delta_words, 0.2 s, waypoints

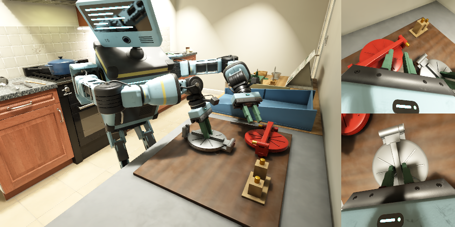R 142 393 702, 32 93 -20, -54 0 -84, 22. L 324 335 704, 12 57 -81, -99 1 -14, 27. Base. Camera 452, -1 39 92, 100 3 0

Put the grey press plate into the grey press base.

R left 1 up 10 tipaway 0 open 10 L right 3 up 8 near 50 ccw 6 B500500500
